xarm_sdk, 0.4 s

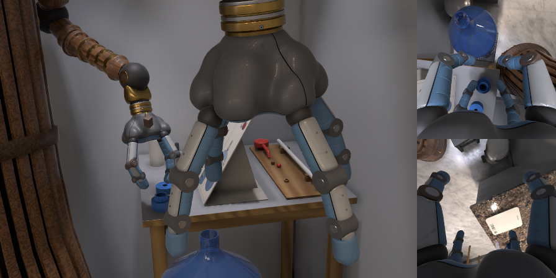R 879 -113 385, 4 8 -100, 95 -31 1, 195, tips 0 -110 179, 109 0 179, 0 109 179, -109 0 179. L 275 259 119, 38 -16 -91, 15 -96 23, 76, tips 0 48 179, 48 0 179, 0 -48 179, -48 0 179. Base. Camera 1125 -481 605, -63 71 -32, 75 65 -3
right.set_servo_cartesian([879.3, -112.9, 384.8, 179.4, -5.1, 72.1])
right.set_gripper_position(850)
right.move_thumb(0.0, -109.6, 178.9)
right.move_index(109.4, 0.0, 179.0)
right.move_middle(0.0, 109.4, 179.0)
right.move_ring(-109.4, 0.0, 179.0)
left.set_servo_cartesian([275.3, 258.8, 118.7, 166.0, -19.9, 13.8])
left.set_gripper_position(329)
left.move_thumb(0.0, 47.6, 178.9)
left.move_index(47.5, 0.0, 178.9)
left.move_middle(0.0, -47.7, 178.9)
left.move_ring(-47.8, 0.0, 178.9)
base.move(0.0, 0.0, 0.0)

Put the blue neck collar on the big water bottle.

right.set_servo_cartesian([880.0, -112.7, 384.2, 179.4, -5.1, 72.1])
left.set_servo_cartesian([235.4, 309.3, 75.3, 179.2, -1.3, 8.8])
left.move_thumb(0.0, 48.1, 179.3)
left.move_index(47.8, 0.0, 179.0)
left.move_middle(0.0, -48.0, 179.0)
left.move_ring(-48.1, 0.0, 179.0)
base.move(-0.2, 0.1, 0.0)
